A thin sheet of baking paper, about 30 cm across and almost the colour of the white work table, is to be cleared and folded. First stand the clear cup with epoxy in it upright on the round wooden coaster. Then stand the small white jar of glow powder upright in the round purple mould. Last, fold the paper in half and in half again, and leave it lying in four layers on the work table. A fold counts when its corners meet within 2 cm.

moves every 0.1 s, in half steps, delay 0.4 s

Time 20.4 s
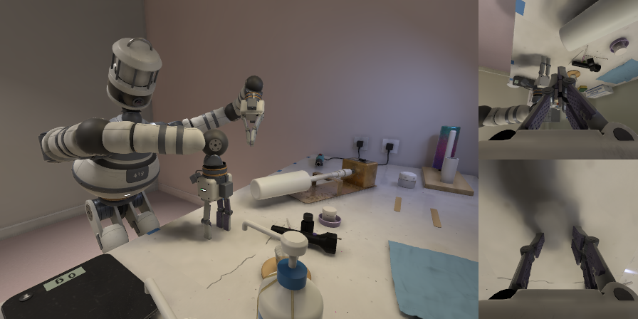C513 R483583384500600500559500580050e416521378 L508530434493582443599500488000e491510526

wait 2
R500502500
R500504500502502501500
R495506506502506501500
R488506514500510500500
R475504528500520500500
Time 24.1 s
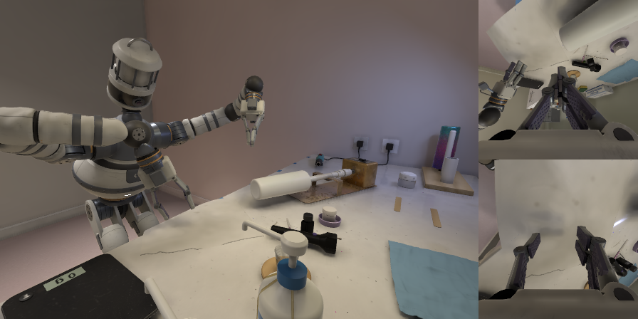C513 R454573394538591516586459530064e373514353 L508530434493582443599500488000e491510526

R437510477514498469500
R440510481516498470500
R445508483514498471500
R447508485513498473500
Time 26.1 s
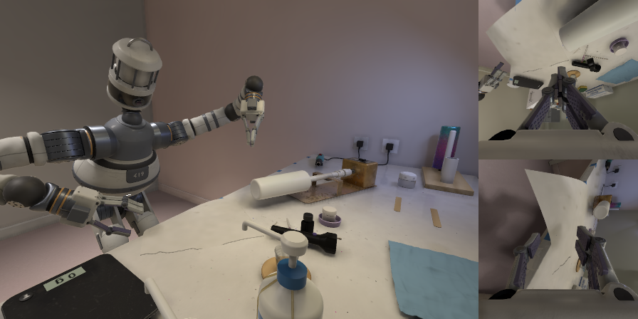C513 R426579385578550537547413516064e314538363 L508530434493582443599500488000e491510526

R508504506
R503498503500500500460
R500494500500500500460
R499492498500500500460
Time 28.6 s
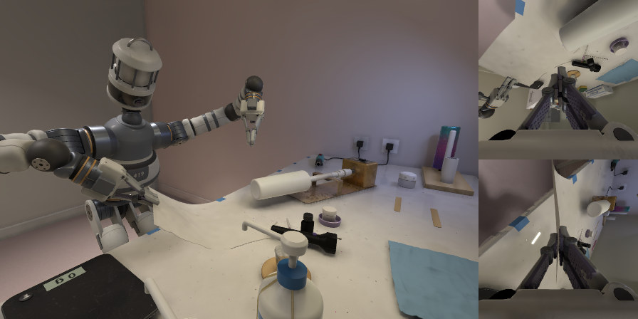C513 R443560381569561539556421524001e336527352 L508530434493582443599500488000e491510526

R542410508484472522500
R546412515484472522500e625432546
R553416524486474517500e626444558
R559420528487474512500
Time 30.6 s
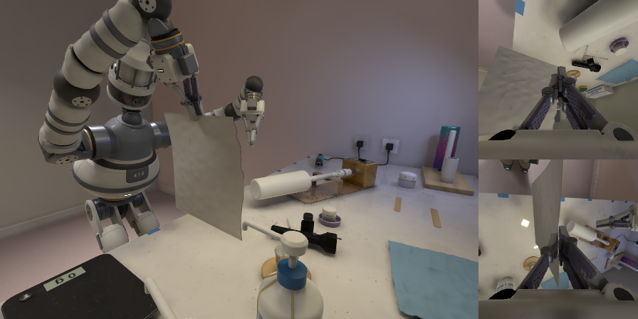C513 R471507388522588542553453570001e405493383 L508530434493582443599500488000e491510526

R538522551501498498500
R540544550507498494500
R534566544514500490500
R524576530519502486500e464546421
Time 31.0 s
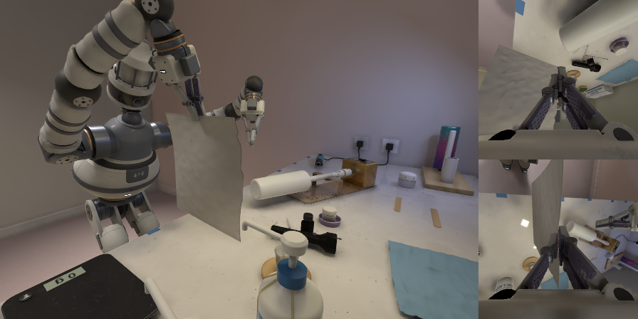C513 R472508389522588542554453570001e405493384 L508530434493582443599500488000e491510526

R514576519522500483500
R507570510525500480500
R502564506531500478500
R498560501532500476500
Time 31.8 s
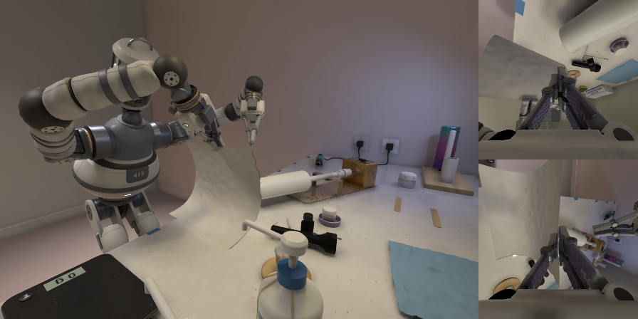C513 R482531403534573560544432558001e397508365 L508530434493582443599500488000e491510526

R490558488532500476500
R487558483530500476500
R485556477525500480500
R475558466521500485500
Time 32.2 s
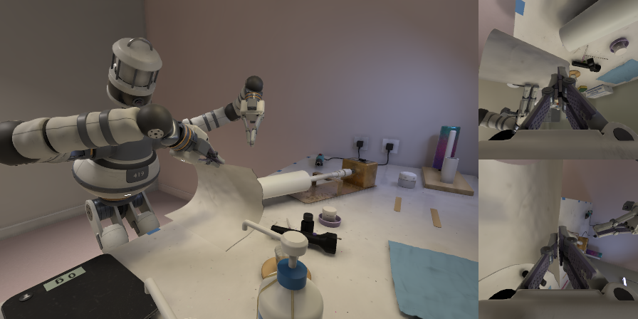C513 R481543402545551573531414541001e389524355 L508530434493582443599500488000e491510526

R466560456515500489500
R463558453507500496500
R467548460499500502500
R477534472493500506500
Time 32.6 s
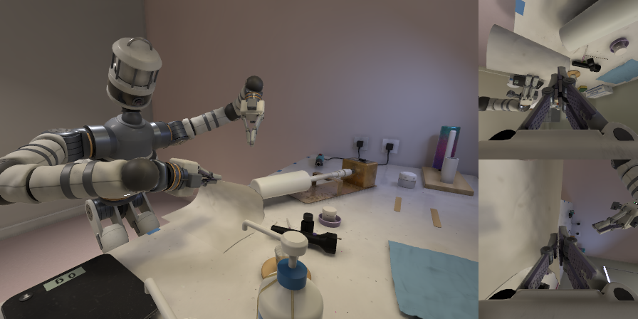C513 R479555399551527581516404522001e382542352 L508530434493582443599500488000e491509526

R485524479493500504500
R493512490
hold
hold
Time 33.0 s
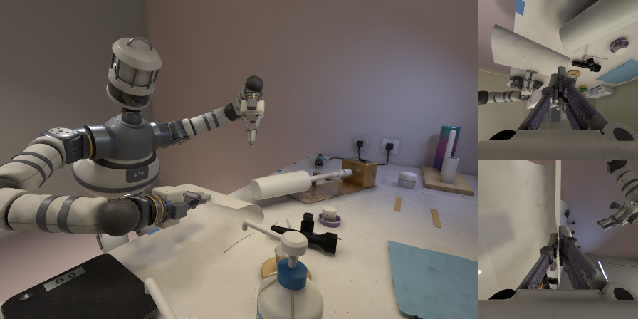C513 R472566390552520583513402516001e375550352 L508530434493582443599500488000e491509526

hold
hold
hold
R496504499499502502500 L494504495
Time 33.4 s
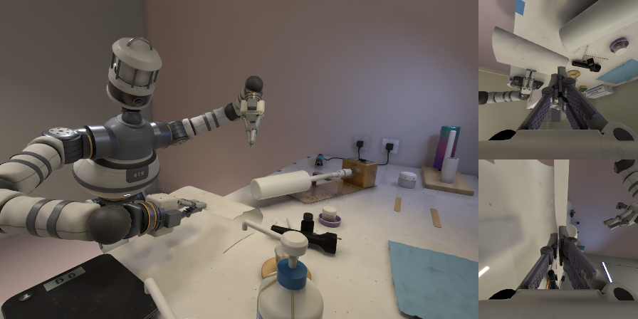C513 R470569387552524582515403519001e374550351 L508530434493582443599500488000e491509526

R491512498497504503500 L488512487
R482522495492506507500e474502495 L475524474
R474532491488508510500 L466536462
R472536490489512512500 L453548449
R474536491488512510500 L445552441
R481534493490508509500 L440556439
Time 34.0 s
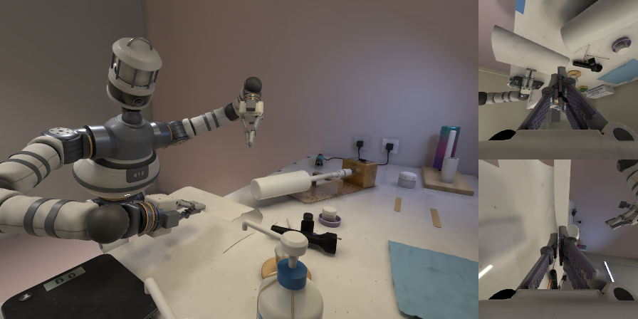C513 R469571387553526581517403520001e372549351 L506532433493582443599500488000e491509526

R488530495492504507500 L439560437e509510453
R495524497493502506500 L439560435
R498520501495500506500 L441558436
L448550445
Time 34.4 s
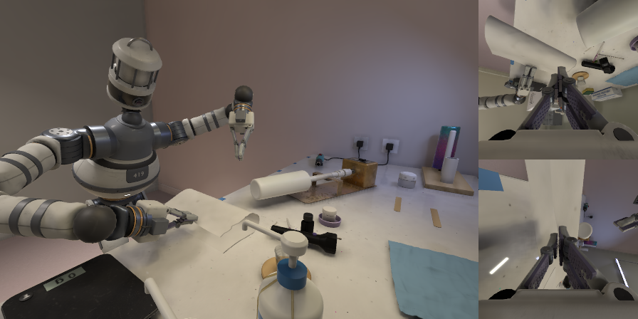C513 R463578385557537574525407527001e365549350 L497542422493582443599500488000e493510521

R500504500 L457542454
L470528469
L482518480
L491508492
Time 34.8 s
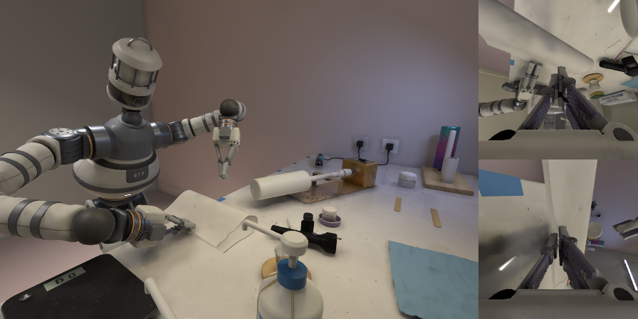C513 R462583385556542572529409530001e363548350 L485554409493582443599500488000e494511510

hold
hold
hold
hold
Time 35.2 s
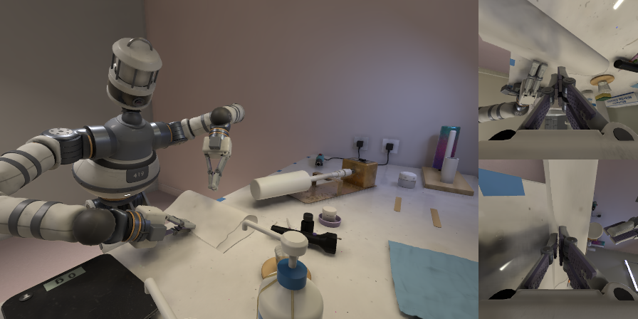C513 R462583385556542572529409530001e364548350 L479559403493582443599500488000e493511503

R500502500
R500504500
hold
hold
R500506500
R500508500
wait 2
L502510499
L503524503
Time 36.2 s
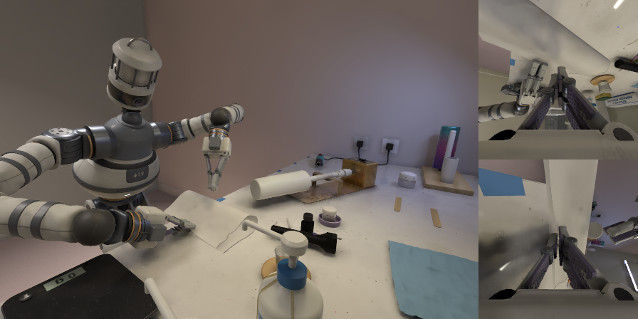C513 R462583385556541572529409530001e364548350 L479559403493582443599500488000e493511503

L506544507e509524508
L511558507e511532507
L512562511
L512558513
L515546516
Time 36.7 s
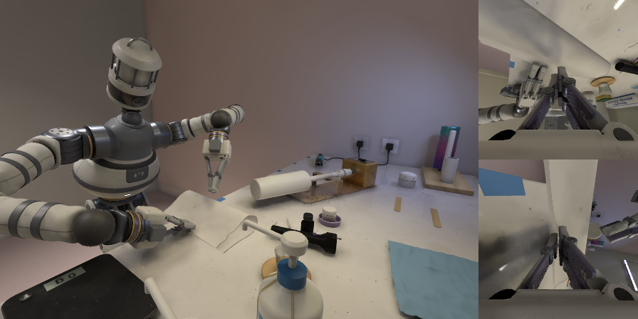C513 R462583385556541572529409530001e364548350 L479562403493582443599500488000e494511503

L518536518
L515528516
L510524512
L507520508
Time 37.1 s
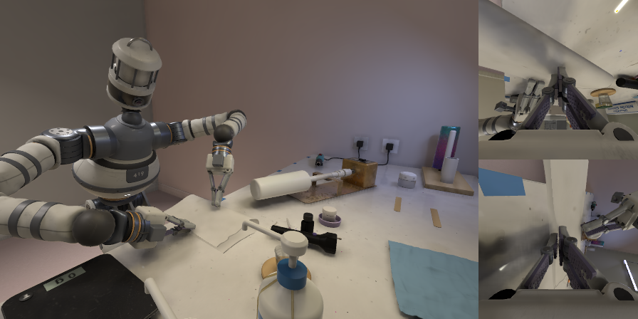C513 R462583385556541572529409530001e364548350 L481574406493582443599500488000e496517505

L506516505
L505510503
hold
hold
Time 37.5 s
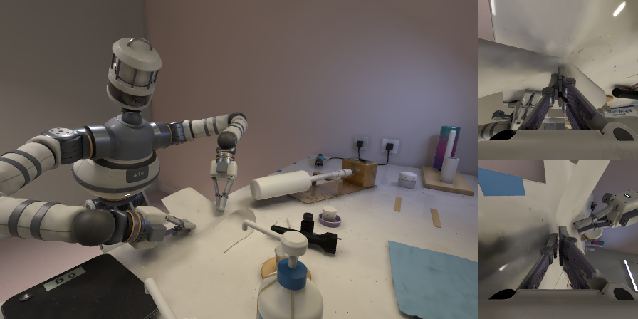C513 R462583385556541572529409530001e364548350 L484580409493582442599500488000e496520508

hold
R500508500
hold
hold
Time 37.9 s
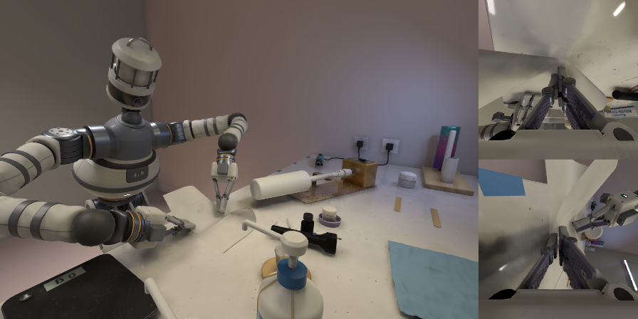C513 R462583385556541572529409530001e364548350 L484581409493581442599500488000e497521508

hold
hold
hold
R500506500498500501513
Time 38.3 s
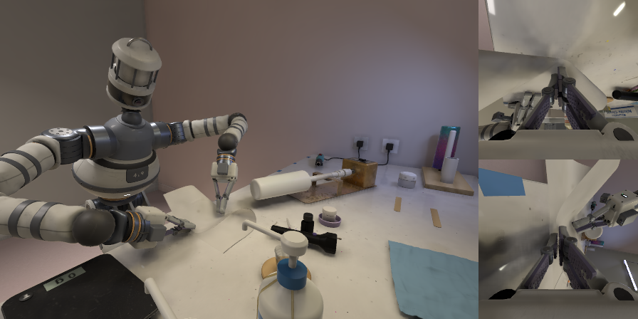C513 R462583385556541572529409530001e364548350 L484581409493581442599500488000e497521508

R500504500
hold
R499502498
R493500492
R485500484
R474492470
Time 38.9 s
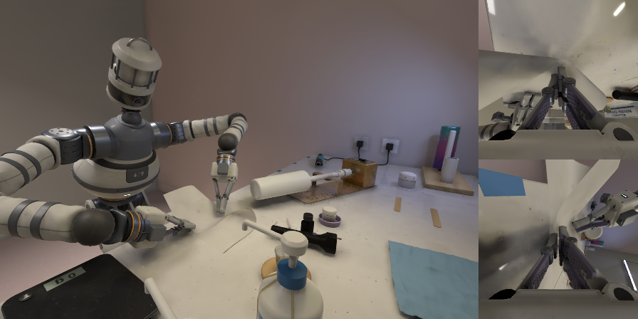C513 R462583385556541571528409530001e363548350 L484581409493581442599500488000e497521508

R470480463
R476450468
R485422479
R503414489497500503500e501466496
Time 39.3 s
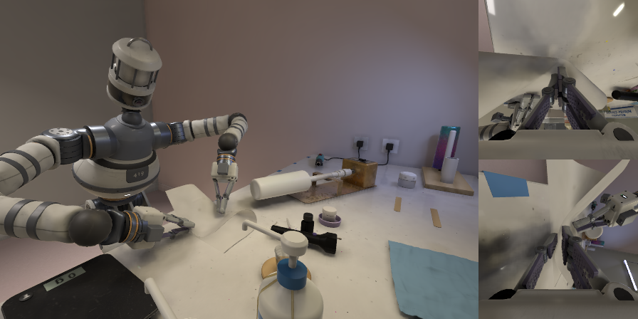C513 R461583383556542571529409531013e362548349 L484581409493581442599500488000e496521508

R519422494492500507496e524470497
R530440497484500515500e541460498
R537456499475500520494
R544466501470500524500
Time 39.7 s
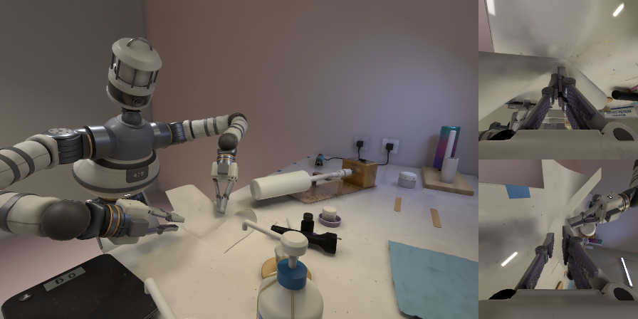C513 R456573377556542571529409531014e357543349 L484581409493581442599500488000e496521508

R551470503468502524500
R554474505468502524495
R554478507469502522493
R557484508469502522500
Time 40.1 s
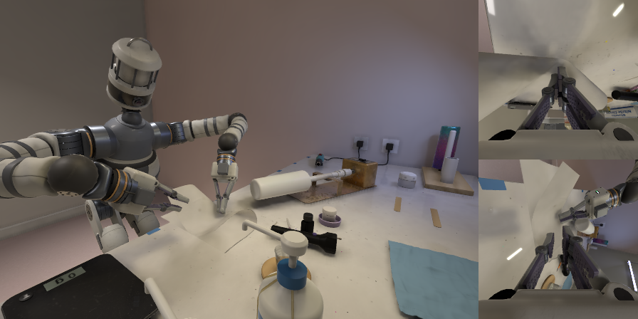C513 R461560376552554566537416540014e364535348 L485581409493581442599500488000e496521508

R557492510467502522500
R563500514466504519500
R568508519462504513500
R572520522461504508500
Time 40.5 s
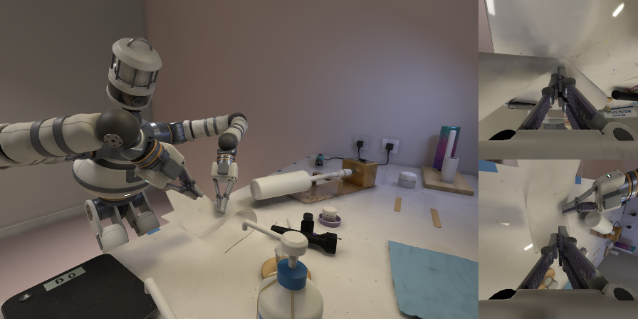C513 R471554377541575551550434557000e381522353 L485581409493581442599500488000e496521508

R573528526461504508500e576492573
R574536530462506507500
R570544531462506507500
R559550528470504503500
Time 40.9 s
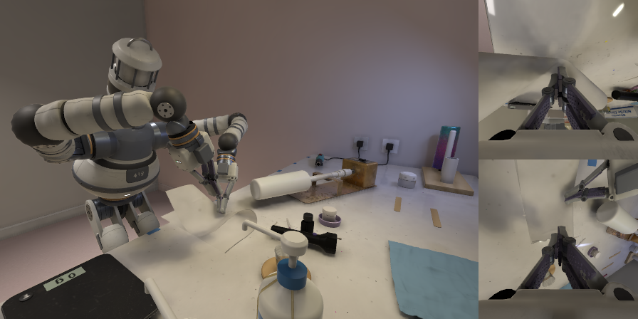C513 R484554380531590531558457569000e399513365 L485581409493581442599500488000e496521508

R545558524480502502500
R530566516
R519570513
R515562514
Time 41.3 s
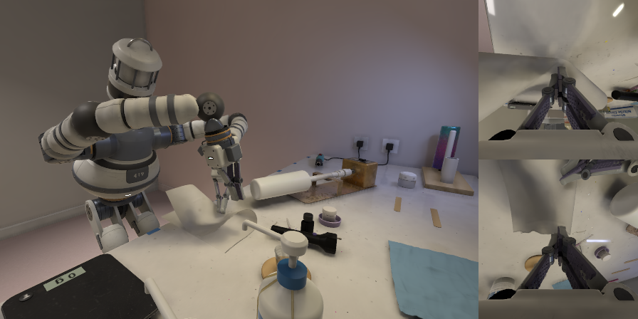C513 R498560385525597505563480575000e416512382 L485581409493581442599500488000e497521508

R513548517
R513536515
R512532513
R509524510
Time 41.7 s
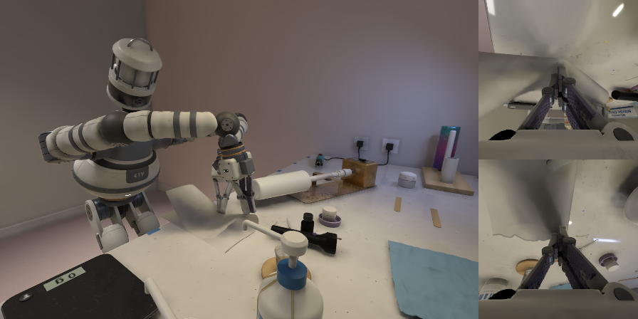C513 R504572389524597495564488576000e423518390 L485581409493581442599500488000e497521508

R506518505
R502510501
hold
hold
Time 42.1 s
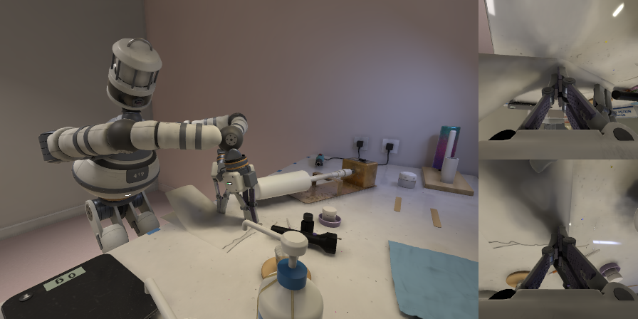C513 R507580392525597496564487576000e425523393 L485581409493581442599500488000e497521508

hold
hold
hold
L498496501
L496482501
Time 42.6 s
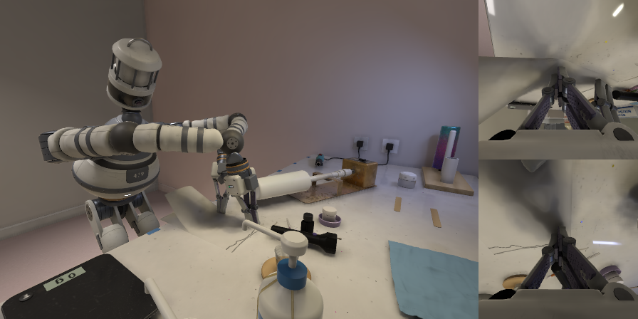C513 R507582393525597496564487576000e426524394 L485581409493581442599500488000e497521508

L489456503
L476438511e494472514
L450446528e494476521
L429470540
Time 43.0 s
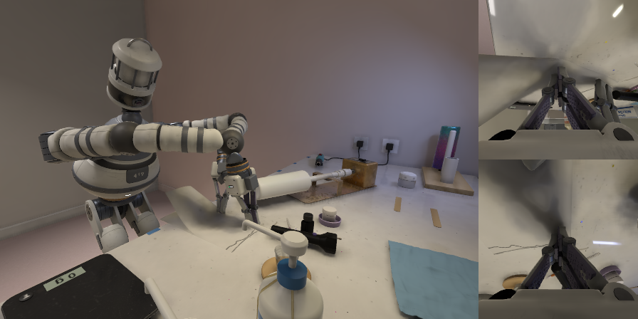C513 R507582393525597496564487576000e426524394 L484580410493582443599500488000e496521508

L430500544
L449524538
L476542530
L492548523
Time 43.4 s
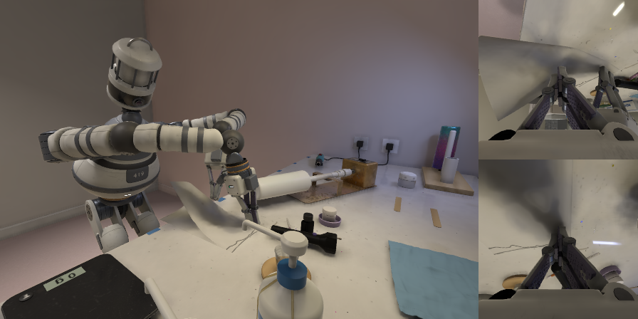C513 R508582393525597496564487576000e426524394 L477570413494581442599500489000e495516511

L501542516
L503530510
L504522505
L503516503
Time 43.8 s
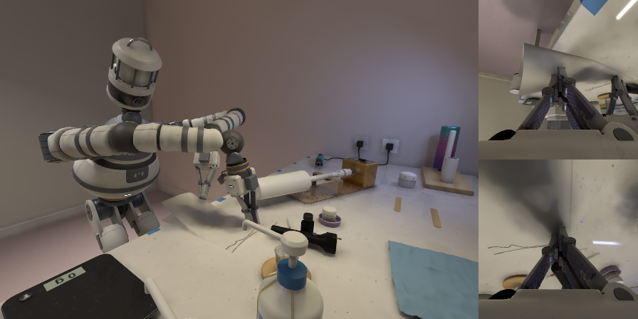C513 R507582393525597496564487576000e426524394 L468575420494581442599499489000e495515516

L503510503
hold
hold
hold
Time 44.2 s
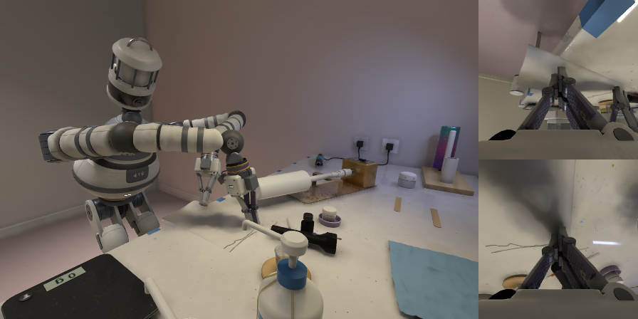C513 R508582393525597496564487576000e426524394 L469581422493581442599500488000e496519517

hold
R498506488 L508508500
R492506475 L516508499
R484506461500500500500e482502462 L527508498
R477506453 L533508498
R466506450 L533508498
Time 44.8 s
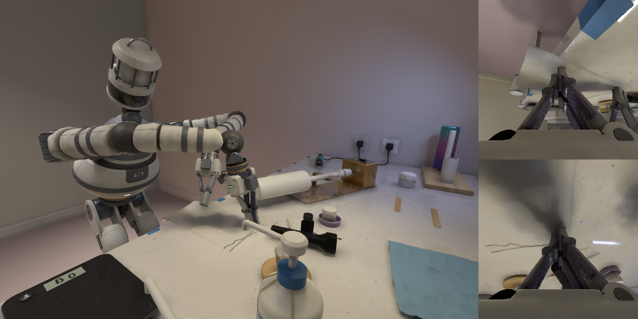C513 R507582393525597496564487576000e426524394 L469581422493581442599500488000e496519518

R456506453 L532508496
R446506458 L532508496
R438506467 L529508498
R430506477e437480437 L525508499
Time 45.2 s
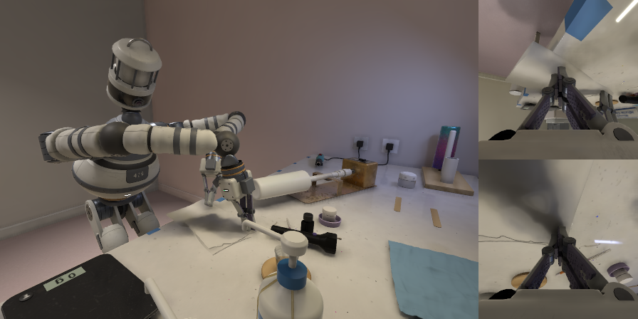C513 R504582386525597496564486576000e423524388 L474581422493581442599500488000e496519519

R427506487e439486443 L521508500
R430506496e442484455 L517508501e502508506
R435506505e450482465 L513508502e501514504
R445506510 L509508503e501508502
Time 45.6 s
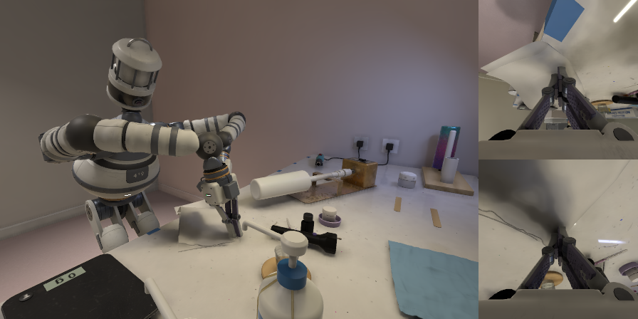C513 R493582378526596496564486576000e413519375 L479581422493581442599500488000e495520520

R457506511 L507508504
R475506506
hold
hold
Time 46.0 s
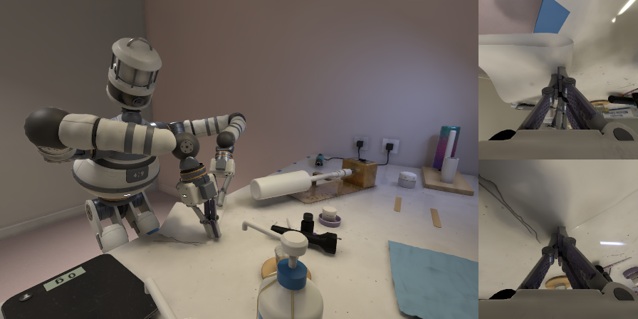C513 R480582378526596496564486576000e401515365 L482581422493581442599500488000e496521521

hold
hold
hold
L502498501499502498500
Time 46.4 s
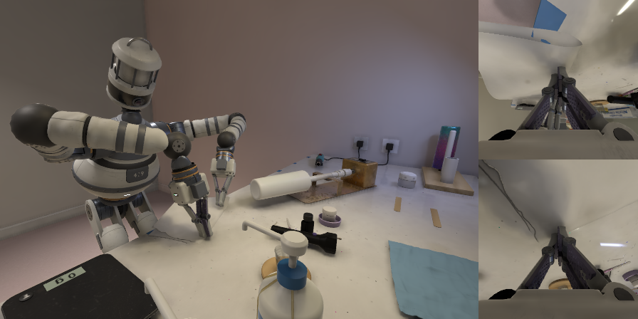C513 R476582379526597496564486576000e397514363 L482581423493581442599500488000e496521522

L502484501498506494510
L501462504494514487500
L498446507492520481516
L496456516489524478500
L496474520489526476510
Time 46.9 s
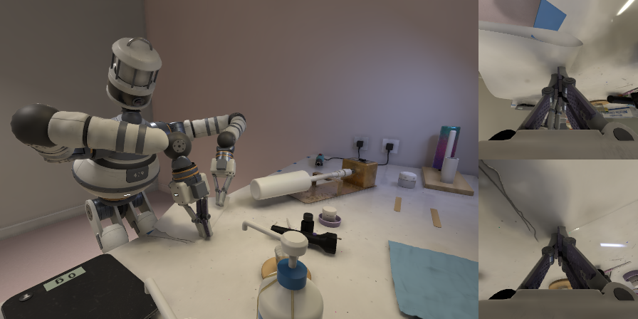C513 R476582379525597496564486576000e397514363 L482581423493581442599499488000e495521522

L495486526486526475500
L495492531486528473506
L494498535487528472500
L492500536487528472506
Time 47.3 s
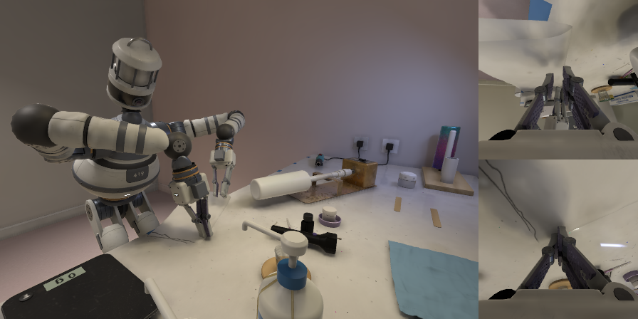C513 R476582379525597496564486576000e397514363 L482572424495579439596487476016e494518526

L492498536488528474500
L494498535488528474506
L499500532486528473500
L505502530486528473506
